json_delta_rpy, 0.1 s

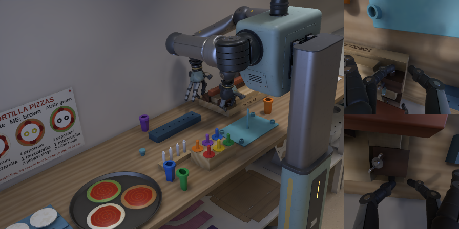R 625 -150 69, -9 -2 -100, -17 99 -1, 24, tips 0 -22 145, 23 102 129, 0 20 147, -23 103 129. L 421 -148 61, 20 -26 -94, 2 97 -26, 28, tips 0 23 145, 23 -101 131, 0 -22 147, -23 -102 129. Base. Camera -702 1170 949, 68 -56 -47, -67 -74 -8

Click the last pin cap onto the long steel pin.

{"right": {"position": {"x": -2.3, "y": 0.2, "z": 0.9}}, "left": {"position": {"x": 2.1, "y": 0.6, "z": 0.0}}}
